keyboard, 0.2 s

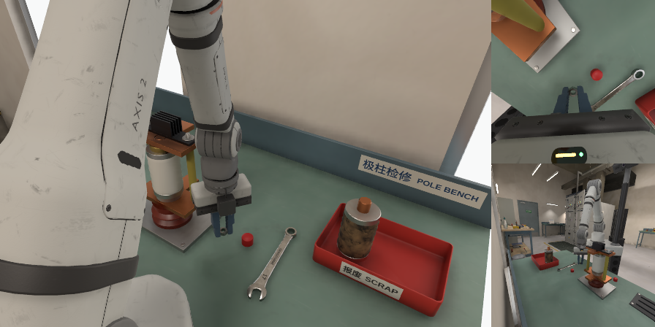R -46 518 513, 0 100 0, 94 0 33, 16. Base. Camera 594, 0 56 83, 100 0 0

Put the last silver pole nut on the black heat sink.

> a3 r28 w8 q17 x16
